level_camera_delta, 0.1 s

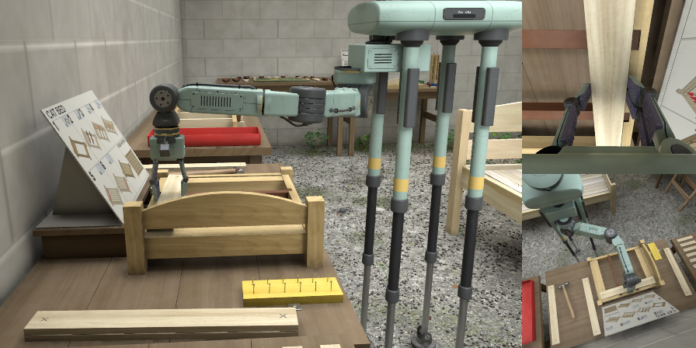R -239 387 1248, 0 100 -2, -100 0 -8, 56. Base. Camera 489, 0 26 96, 100 1 0

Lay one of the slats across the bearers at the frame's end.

R500499502500500500488 B500500500
